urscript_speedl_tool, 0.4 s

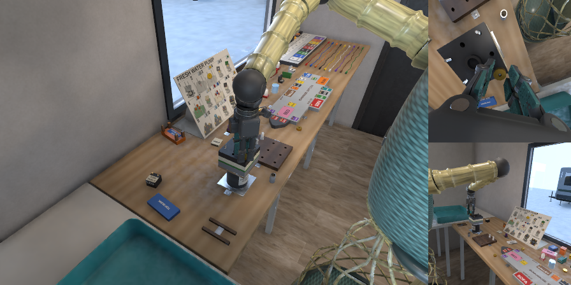R 91 551 636, 0 100 0, 23 0 -97, 31. Base. Camera 744, 0 63 78, 100 0 0

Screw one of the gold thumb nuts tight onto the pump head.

speedl(in_tool([0.001, 0.000, 0.001, 0.00, 0.00, 0.13]), a=5)
rq_move(228)
set_base([0.000, 0.000, 0.000])
